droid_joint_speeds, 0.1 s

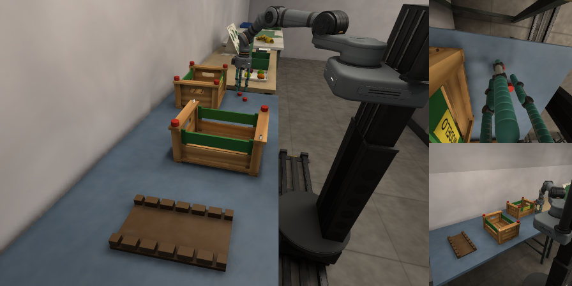R joints 44 -2 82 49 -15 57 -17, 535 -434 833, 0 0 -100, -65 -76 0, 50. Torso joints 873. Base. Camera 396 977 1361, 17 -81 -56, -97 -23 3

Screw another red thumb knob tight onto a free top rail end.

[-0.02, 0.02, 0.32, -0.34, -0.01, 0.02, 0.00, 0.61, 0.000, 0.000, 0.000, 0.00]
